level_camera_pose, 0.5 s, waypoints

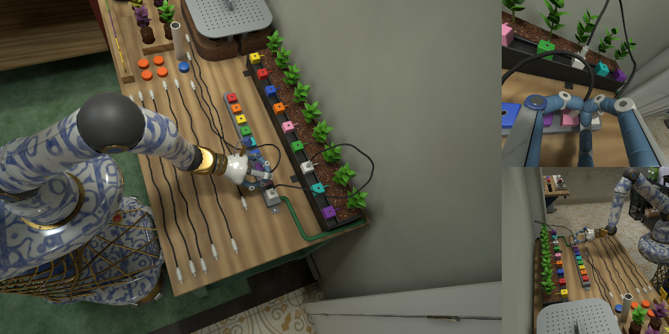R 137 841 362, 93 37 0, 0 -1 -100, 0, tips 0 -12 133, 2 2 133, -8 5 132. Base. Camera 929, 9 90 42, 100 -9 0
R534710341593537500500499400000t500500500i500500500m500500500 B500500500

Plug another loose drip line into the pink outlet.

R534712341593538500500499400000t500507495i490493492m507495494
